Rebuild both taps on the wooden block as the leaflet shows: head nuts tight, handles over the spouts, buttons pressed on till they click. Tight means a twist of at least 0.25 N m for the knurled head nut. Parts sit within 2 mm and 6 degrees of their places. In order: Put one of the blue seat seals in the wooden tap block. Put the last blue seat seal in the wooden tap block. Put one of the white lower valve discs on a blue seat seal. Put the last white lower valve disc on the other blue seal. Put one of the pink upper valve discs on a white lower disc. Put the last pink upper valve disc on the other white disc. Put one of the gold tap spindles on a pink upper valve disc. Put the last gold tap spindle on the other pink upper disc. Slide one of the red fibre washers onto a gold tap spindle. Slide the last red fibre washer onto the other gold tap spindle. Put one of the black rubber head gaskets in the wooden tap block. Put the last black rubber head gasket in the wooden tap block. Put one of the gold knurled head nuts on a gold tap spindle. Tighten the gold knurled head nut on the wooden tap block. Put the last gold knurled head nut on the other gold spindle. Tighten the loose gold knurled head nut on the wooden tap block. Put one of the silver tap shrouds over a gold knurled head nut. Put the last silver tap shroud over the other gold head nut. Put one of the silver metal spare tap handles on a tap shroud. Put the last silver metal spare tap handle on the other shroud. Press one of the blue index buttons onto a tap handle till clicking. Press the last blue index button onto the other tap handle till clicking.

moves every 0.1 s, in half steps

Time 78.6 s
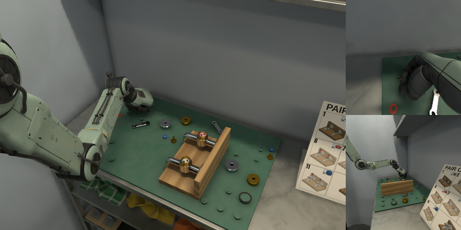C540 R453700499468590529586514549000t522547629i525562631m508553588r487549578e432645379

R503484497i501494496m500500496
Rm500500496r500500497
Rm500500496r500500497
Rm500500496r500500497
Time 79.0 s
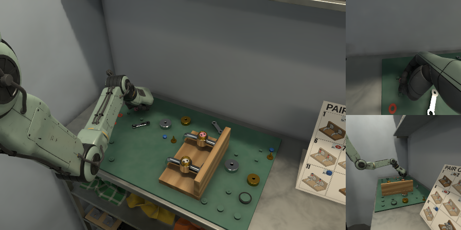C540 R453699499468590529586514549000t522548628i525562631m508553582r487548574e432645379

Rm500500496r500501497
R500498500t501507497i501493496m500500496r500501497
R500492500t502512494i503489493r500501497
R500484500497502500500t502515492i503486491m500501498r500501497
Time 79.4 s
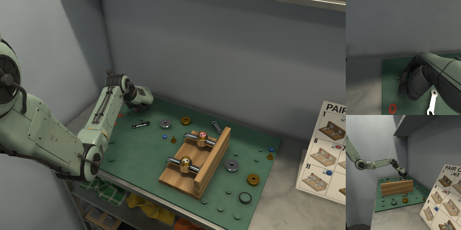C540 R453697499468590529586514549000t522548628i525562631m508553578r487550570e432645379

R501478498492506501500i503486490m500501498r500501498
R504478498487508500500t502515491r500501498
R508484494487506497500r500501499
R509492489488506498500
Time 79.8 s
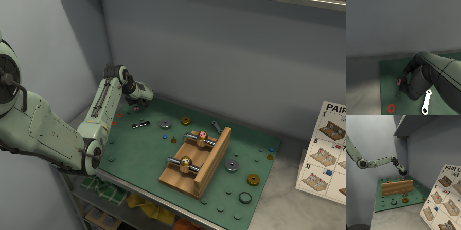C540 R454693498471593523589517543000t522549627i526561630m508554576r486551568e432643382

R509500489490506499500t502507495i501493494m500499503r500500502
R506506492493504499500t501495500i499506499m500500507r500498507
R503506497t500487503i498514500m500497508r500497509
Rt500486502i498515501m500499509r500499507
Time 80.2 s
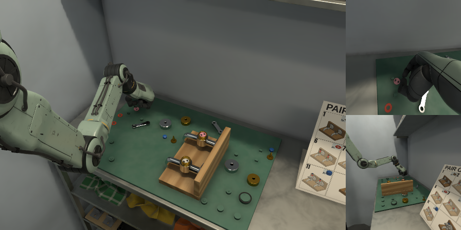C540 R456694496471594520590519540001t522541629i524571629m508552584r487548576e433643384

Rm500500506r500500505
Rm500500503r500500503
R500500500t500499500m500501502
R496506505
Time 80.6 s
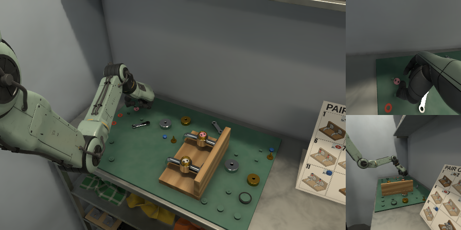C540 R456695496471594520590519540011t522535628i523578630m508552589r487549579e433642384

R492514512
R490522512
R489526509
R492522506501500498500
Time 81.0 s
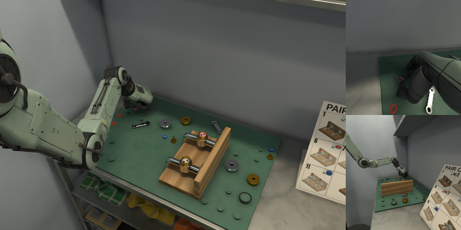C540 R453700499471594520590519540011t522535628i523578630m508553590r487548579e432642386

R496514505
R497510503
R499506502500500500500
R498504499
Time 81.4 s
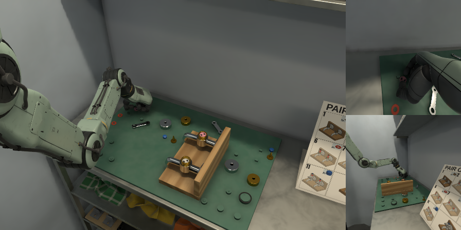C540 R453702499472594520590518540011t522535628i523578630m508553590r487548579e432641386

hold
R500500500
Rt500501500i500499500
Rt500505500i500496500
hold
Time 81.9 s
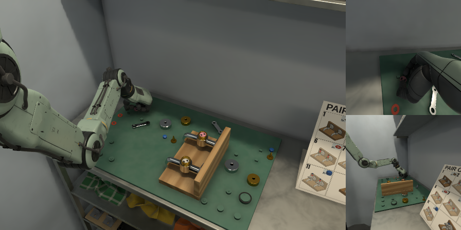C540 R453702499472594520590518540007t522538628i524576630m508553590r487548579e432641386

Ri500495500
Ri500495500
Rt500501500i500495500
Rt500501500i500495500
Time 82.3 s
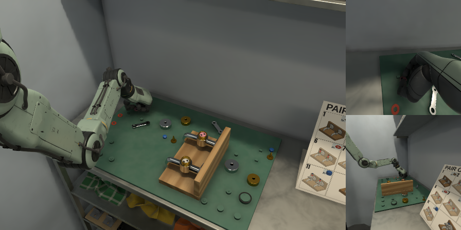C540 R453702499472594520590518540002t522540629i524570631m508553590r487548579e432641386

Rt500503500i500495500
Rt500504500i501495500
Rt500504500i501495500
Rt500504500
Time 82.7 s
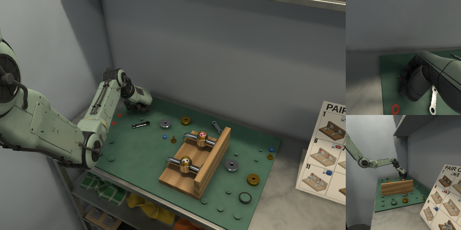C540 R453702499472594520590518540000t522544629i525565631m508553590r487548579e432641386

Rt500504500
Rt500504500i500499500
Rt500504500
Rt500501499i500497499m500500499
R500494500t501503497i501495497m500500497r500500497
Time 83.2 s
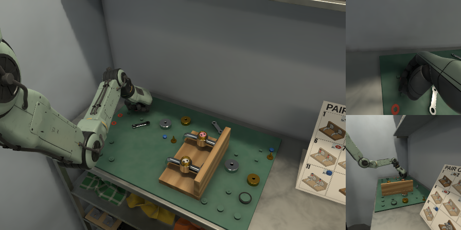C540 R453702499472594520590518540000t522547629i525563631m508553589r487548579e432641386

R501490498t501505496i501493496m500499496r500500496
R501486498t501506497m500500496
R503486497m500500496r500500497
R501490498m500500496r500500497
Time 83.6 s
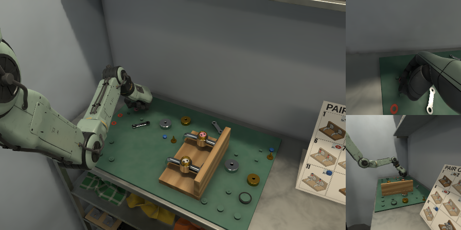C540 R453699499472594520590518540000t522548628i525562630m508553584r487549575e432641386

Rm500500496r500500497
Rm500500496r500501497
Rm500500496r500501497
R500498500t501507497i501493497m500500497r500501497
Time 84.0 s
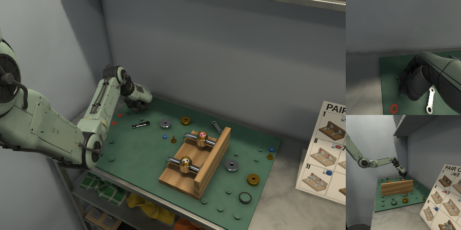C540 R453699499472594520590518540000t522548628i525562630m508553579r487549571e432641386

R500494500498500499500t502512494i502489493m500501498r500501498
R500490500495502496500t502515492i503486491r500501498
R499488502492506494500t503516491i503486490m500501499r500502498
R497488503489508488500
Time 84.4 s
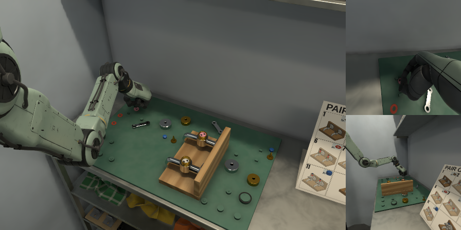C540 R453696499476596517591516537000t522548628i525562631m508554577r487552568e431641388

R496488502484512484500m500500499
R497488500483514483500m500500499
R498488499484514481500
R500492497484512481500
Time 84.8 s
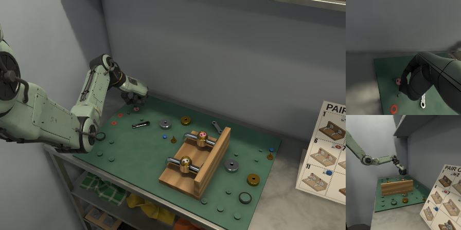C540 R453694499489599508596509527000t521548628i525562631m508554576r487552567e428636395

R500498497487510484500
R498502499489510488500t503515491
R500506497492508491500t502509494i502493493m500500502r500499503
R498504499497504495500t501497499i499506498m500499505r500497507
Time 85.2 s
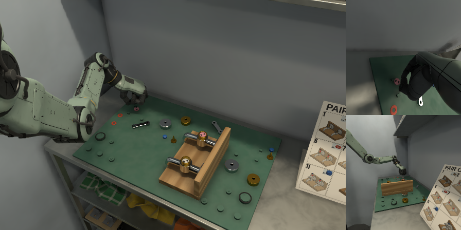C540 R454695498499600500598501519000t522549628i526563630m508554577r487551569e425632401

R498502499t501488501i498514500m500500509r500499508
R500500500498500499500t500486502i497514501m500500507r500499507
Ri499510501m500501505r500499506
Rt500496500
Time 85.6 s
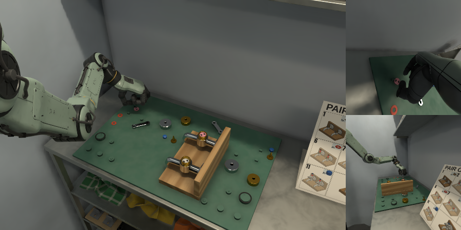C540 R454695498500600500598500519010t522536629i523577630m508554585r487549578e425632402

R500502500m500499504
R500510503
R500518506
R499524507
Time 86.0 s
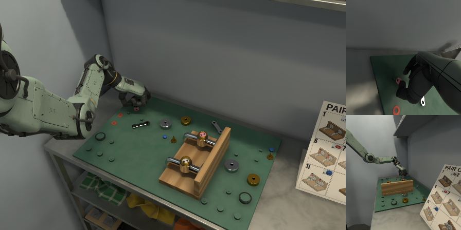C540 R454697498500600499598500519011t522535629i524578630m508553589r487549580e425631403

R499528507
R499524504
R500516500
R500510500
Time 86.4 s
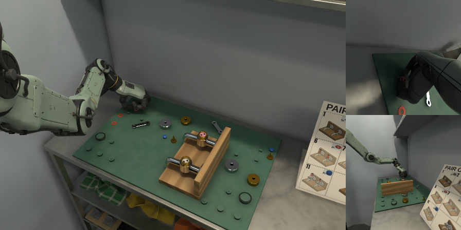C540 R453703499500600499598500519011t522535629i524578630m508553589r487549580e425629405

R500508500
hold
hold
Rt500502500i500499500
Rt500505500i500496500
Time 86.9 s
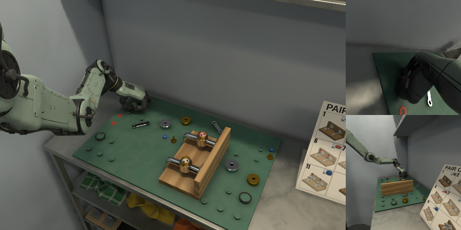C540 R453704499500600499598500519011t522535629i524578630m508553589r487549580e425629405

Ri500496500
Ri500495500
Rt500497500i500499500
Rt500499499i500498499m500500499r500500499
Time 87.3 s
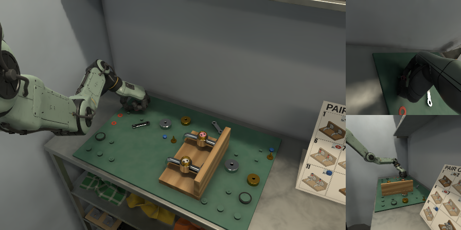C540 R453703499500600500598500519007t522538629i524575631m508553589r487549580e425629405

Rt501502498i501496498m500500496r500500496
Rt501506498i501494498
Rt501504498i501496498m500500496r500500496
Rt500505498i501495498m500500496r500500497
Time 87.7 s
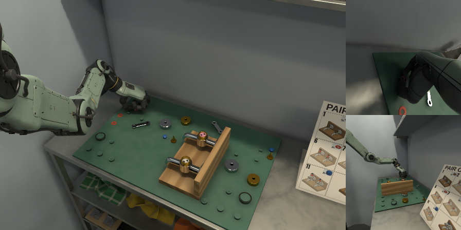C540 R453704499500600499598500519007t523537629i524574630m508553585r487549576e425629405

Rm500500496r500500497
R500494500m500500496r500501497
R500490500m500500496r500501497
R500486500t501506498m500500496r500501497
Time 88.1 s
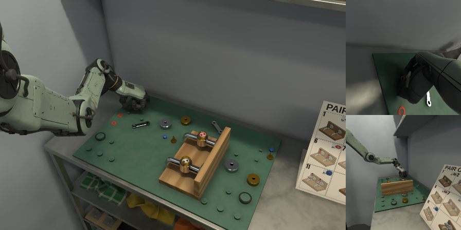C540 R453702499500600500598500519007t522537629i524574630m508553579r487550572e425629405

R500484500i501494498r500501497
R500490500m500501498r500501497
Rr500501498
hold
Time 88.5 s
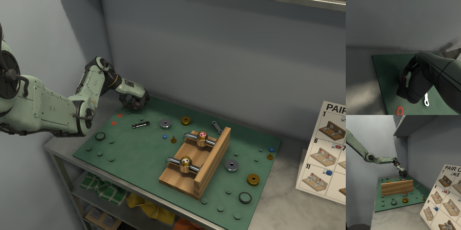C540 R453700499500600500598500519007t523537629i524574631m508554576r487551568e425630404

hold
R501490498
R501478496502498501500
R508466488502494501500
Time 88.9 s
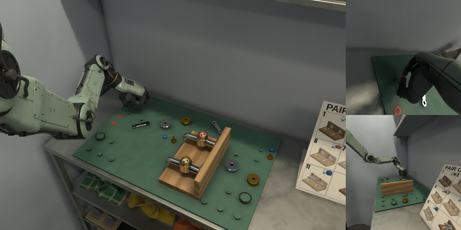C540 R453698499500600500598500520007t523537629i524574631m508554576r487551568e425631403

R514460478500488500500
R521460463500480500500
R524464453500476500500
R530470446500474500500
